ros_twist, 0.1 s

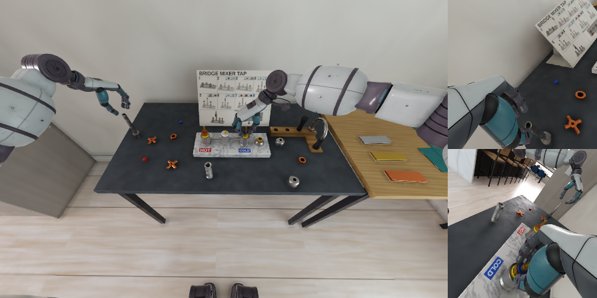R 722 -96 892, -1 -2 -100, -13 99 -2, 22, tips 22 36 152, 34 78 154, 9 78 154. L 784 502 976, 0 0 -100, -93 36 0, 34, tips 21 -31 153, 34 -85 155, 9 -85 154. Base. Head 1 52. Camera 203 1 1408, 62 1 -78, 2 -100 0

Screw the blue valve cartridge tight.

right_twist: {linear: {x: 0.000, y: 0.000, z: 0.000}, angular: {x: -0.03, y: 0.00, z: -1.33}}
right_gripper: {position: 0.007}
right_thumb: {thumb_x: 0.000, thumb_y: 0.000, thumb_z: 0.000}
right_index: {index_x: 0.000, index_y: 0.000, index_z: 0.000}
right_middle: {middle_x: 0.000, middle_y: 0.000, middle_z: 0.000}
left_twist: {linear: {x: 0.000, y: 0.000, z: 0.000}, angular: {x: 0.00, y: 0.00, z: 0.00}}
left_gripper: {position: 0.034}
left_thumb: {thumb_x: 0.000, thumb_y: 0.000, thumb_z: 0.000}
left_index: {index_x: 0.000, index_y: 0.000, index_z: 0.000}
left_middle: {middle_x: 0.000, middle_y: 0.000, middle_z: 0.000}
cmd_vel: {linear: {x: 0.000, y: 0.000}, angular: {z: 0.00}}
head: {pan: 0.00, tilt: 0.00}
